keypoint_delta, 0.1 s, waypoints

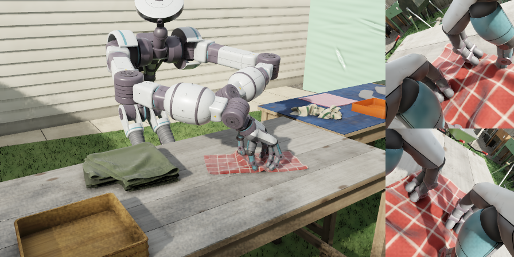R 250 563 1173, 1 100 -1, 97 -1 25, 38, tips 21 30 153, 30 88 154, 6 89 154. L 234 563 1298, 1 100 0, -95 1 32, 53, tips 22 -22 153, 30 -95 154, 6 -96 154. Base. Camera 1383, -1 33 94, 100 2 0

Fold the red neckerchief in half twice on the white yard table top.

R500505499496500500496501500t500500500i500499500m500500500 L496503501496500501504500498t500501500i500500500m500500500 B500500500
